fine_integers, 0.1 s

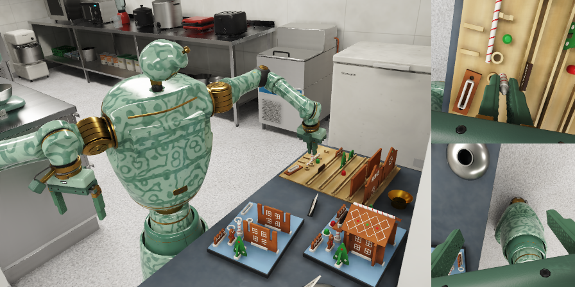R 360 -361 322, 0 0 -100, -76 -65 0, 110. L 246 592 95, -5 17 -98, 97 26 0, 11. Base. Camera 1183 -416 871, -77 44 -47, 53 84 -9
36000,-36066,32185,28525,-13127,22,11000,24635,59225,9469,-18197,-23792,-1566,1077,0,0,0

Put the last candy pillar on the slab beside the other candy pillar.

36046,-36062,32204,28531,-13125,22,11000,28039,55240,10952,-18036,-23908,-1539,802,3,11,-3
